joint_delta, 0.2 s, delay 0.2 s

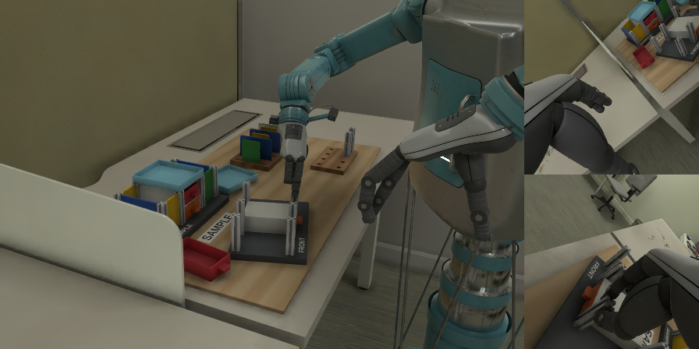R joints 53 51 -72 118 68 -46 -16, 388 -100 839, 3 8 -100, 25 96 8, 1, tips 16 35 123, 20 58 125, 6 45 63. L joints 52 119 -52 139 106 -36 -8, 328 362 1022, 0 0 -100, -87 50 0, 96, tips 15 12 123, 21 -106 124, 4 -106 125. Torso joints 296. Base. Camera 561 808 1278, -11 -91 -40, -99 11 2

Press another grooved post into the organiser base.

R493497496488499507490499t503531485i502468482m500500500 L498496505497499497503500 B500500500
